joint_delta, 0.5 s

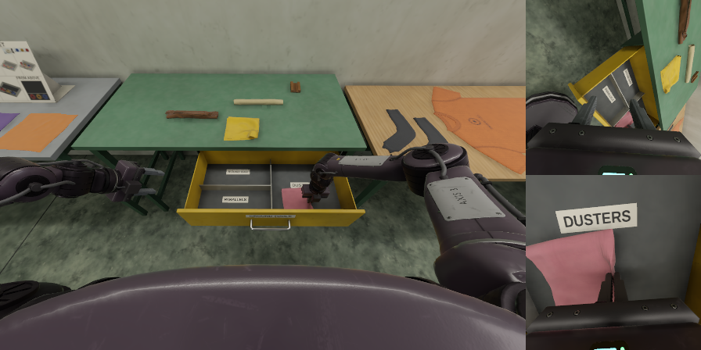R joints 73 28 -125 66 -45 2 -46, 496 -229 717, 0 0 -100, 0 -100 0, 3. L joints 30 105 -54 121 -29 8 -13, 435 363 989, 47 -33 -82, 66 -48 57, 60. Torso joints 795. Base. Head 0 56. Camera 126 1 1494, 56 0 -83, 0 -100 0

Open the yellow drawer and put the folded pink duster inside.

R502527492497510512474497 L500500500499500501500500 B500500500
